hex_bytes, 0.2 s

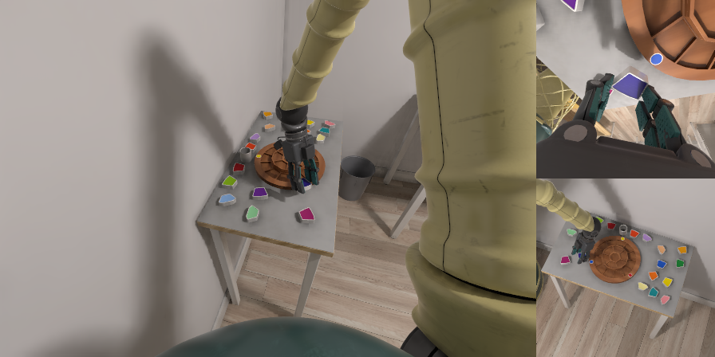R 115 528 523, 22 93 -29, 79 0 61, 48. Base. Camera 608, 0 70 71, 100 0 0

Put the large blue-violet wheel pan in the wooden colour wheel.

90CA1278F73D8015E2A34800800800
